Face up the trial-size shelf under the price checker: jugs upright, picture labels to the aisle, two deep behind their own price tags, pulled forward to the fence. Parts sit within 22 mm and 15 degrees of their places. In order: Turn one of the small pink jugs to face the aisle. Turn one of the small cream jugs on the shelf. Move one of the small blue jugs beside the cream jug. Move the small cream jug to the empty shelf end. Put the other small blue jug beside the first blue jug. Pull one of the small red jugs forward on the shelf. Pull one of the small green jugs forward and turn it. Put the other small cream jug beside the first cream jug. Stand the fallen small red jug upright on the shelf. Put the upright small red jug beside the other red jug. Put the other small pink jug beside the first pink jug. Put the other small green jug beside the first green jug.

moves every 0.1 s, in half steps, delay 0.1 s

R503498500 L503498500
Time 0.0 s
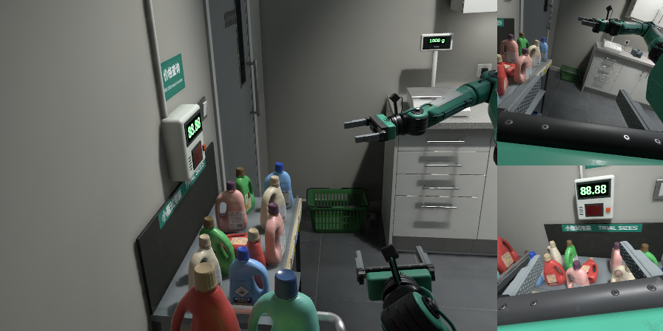C523 R575627601401507492491493599110e712608647 L565641452512506599599490488110e619703373

R501484498496496505500 L508490499497496500500
R499460502488492511500 L516476500491488498500
R494434501479486519500 L523458501483476496500
R491416498474478525500 L527444502475466495500
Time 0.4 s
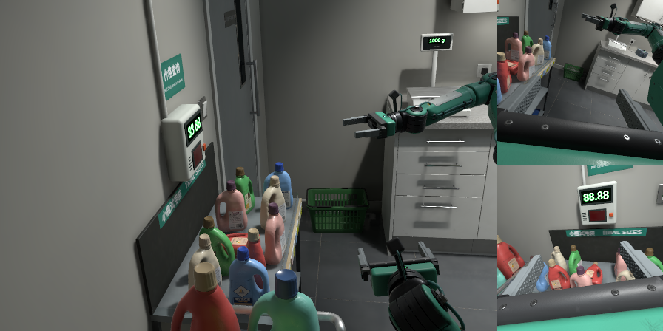C523 R574620601401499486486500599110e713614648 L567637452504512599599488498110e620699368

R489406491471470525500 L530434502471460494500
R490406484471464522500 L531430503470458493500
R492416472476460516500 L530432502470458493500
R498434465487460510500 L526442501474464494500
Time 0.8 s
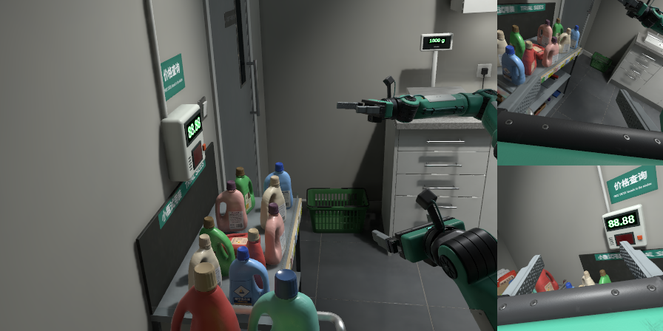C523 R571602597409480464461515591110e707629651 L573623453477534591595486529110e618674351

R504448461491462505500 L523448498478468495500
R506458461493466499500 L523452498481472495500e472404487
R508468460498468493500e449534505 L524452496481472495500e454424506
R509478458503470490500 L521454497483474496500
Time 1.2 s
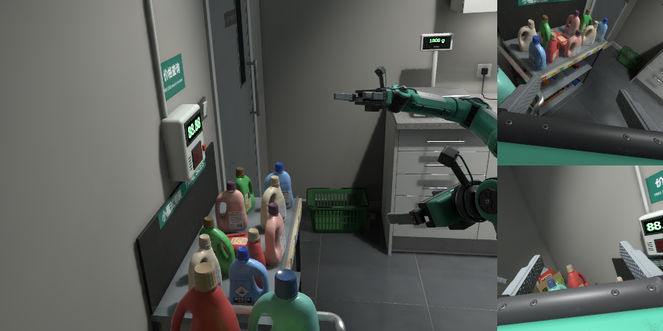C523 R572593589421478443440519577110e697636653 L577613453460549578585489551110e612652346

R511490459506470487500 L521456497483474496500
R519492456508470484500 L523452498480472496500
R523500454512470479500 L527448496478470495500e412416565
R528510453517472473500 L527448496478472495500
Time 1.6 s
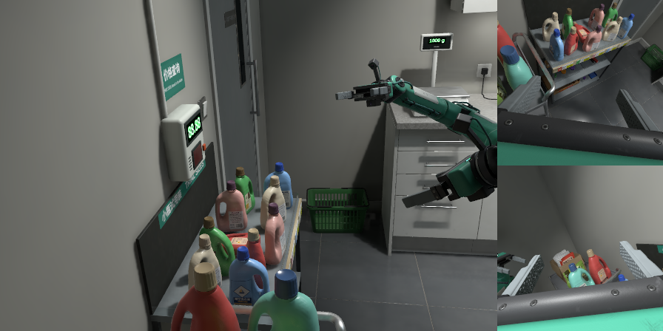C523 R574592581431489429428522566110e690639653 L581605453449559563575494566110e603641351

R534522456524474465500 L523456498483476496500e453414550
R543534458531478460500 L518468497486482498500e484428523
R549538463534484456500 L512482495493490499500
R551540470536492457500
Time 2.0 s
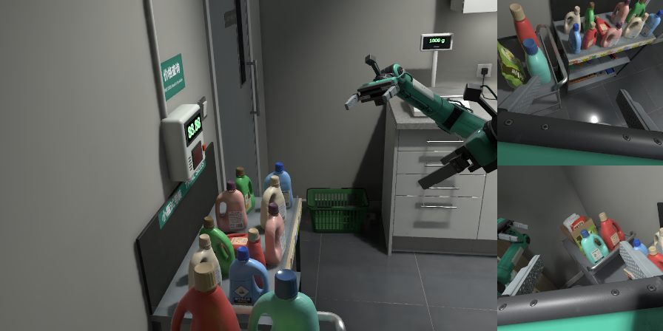C523 R581597573445519419425531558110e682637653 L585597452442567547563501578110e592623361

R552538478539500460500
R553536487541508464500
R557526491544518469500 L503498500
R557516491545526478500
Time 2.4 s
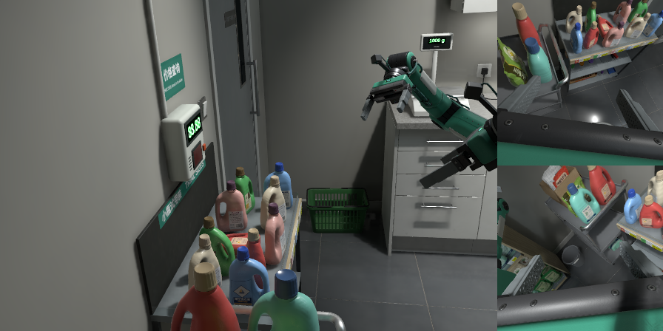C523 R591605569454554430436533569110e676633652 L585597452442567546563500578110e592622362

R556500487544534488500
R548484483538538501500
R542468478531538513500
R536462475522532521500e475444487
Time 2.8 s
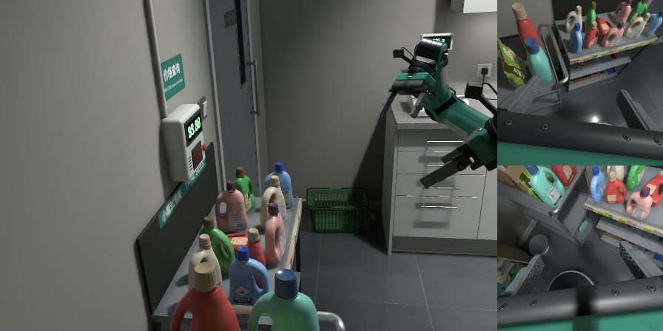C523 R602603566440573466460510591110e667621650 L585597452442567546563500578110e592621362

R528464476513522522500e481456489
R520474483507514516500
R511486491
hold
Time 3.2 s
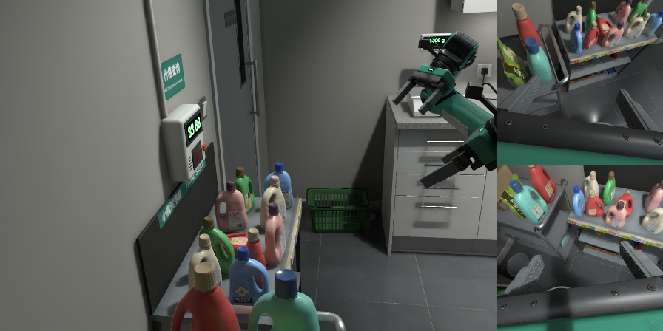C523 R606597562429567478471500596110e664614648 L585597452442567547563500578110e592622362

R502498501500500500500
hold
hold
hold
hold
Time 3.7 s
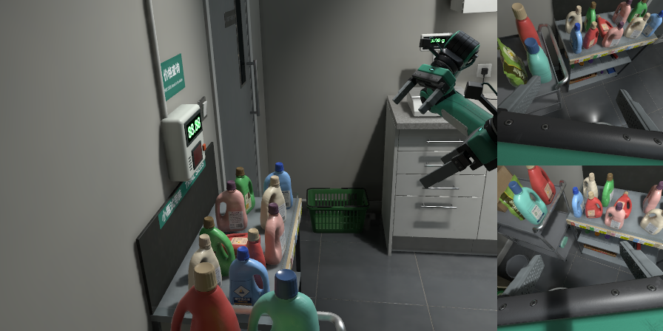C523 R606597562429567478471500596110e664614648 L585597452442567547563500578110e592622362

R504498498 L504498498
hold
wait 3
R504492498e498492499 L503490500e500494500
R504476498e498476499 L503476500e500478500
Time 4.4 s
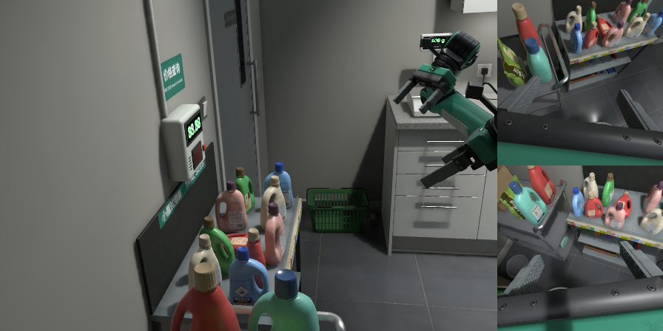C523 R607597562429567478471500596110e664613648 L585597452442567547563500578110e592621362

R503458500e498460499 L503458500e500462500
R503448500e496454499 L504450498e499456502
R503448500e496454499 L504448498e497456503
R501458498e500458500 L503458500e500460500
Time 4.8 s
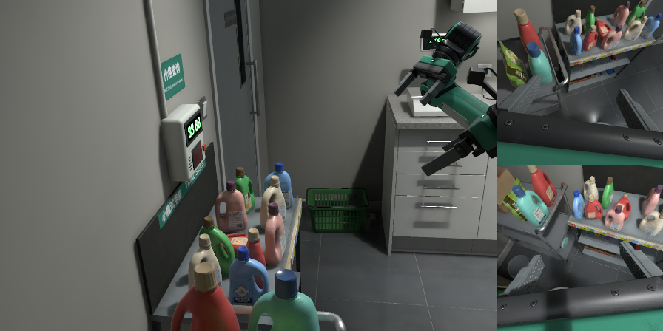C523 R607588562429567478471500596110e664604648 L585588452442567547563500578110e592612362

R501472498e503470503 L500472500e503472497
hold
L503498500
R503500500
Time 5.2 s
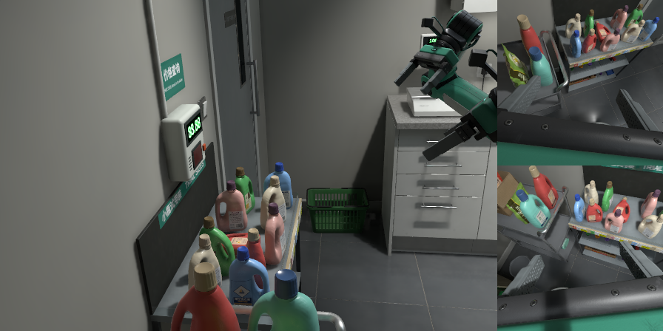C523 R607583562429567478471500596110e664600648 L585584452442567546563500578110e593608361

hold
hold
B501499500
L504498498 B505494500
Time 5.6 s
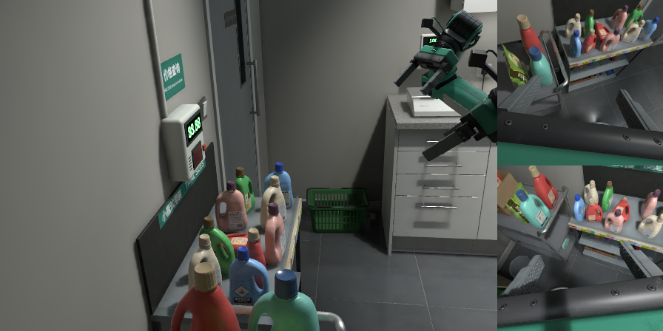C523 R607584562429567478471500596110e664600648 L585584452442567547563500578110e592608362

B512487500
B520480501
B527473501
B532467501
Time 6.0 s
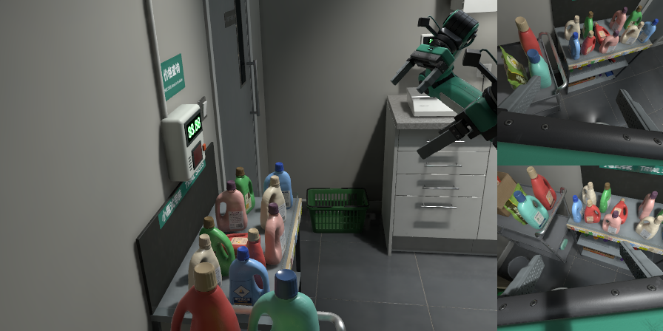C523 R602583568429567478471500596110e658601657 L581584458442567547563500578110e587608370

B537462501
B542457502
B545454502
B548450502
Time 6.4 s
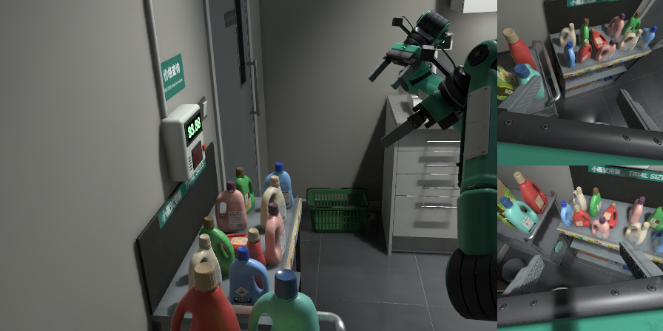C523 R589584587429567478470500596110e644600677 L568584477442567546562500578110e574608390

B549449501
B550448502
B550449502
B549451502
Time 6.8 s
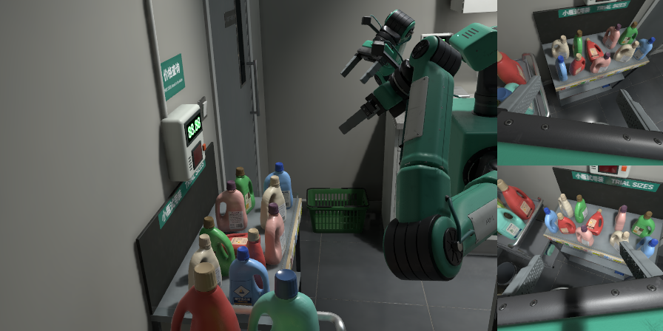C523 R574584609429567478470500595110e631600695 L554584499442567546562500578110e562608408

B545454501
B542456501
B538461501
B533466501
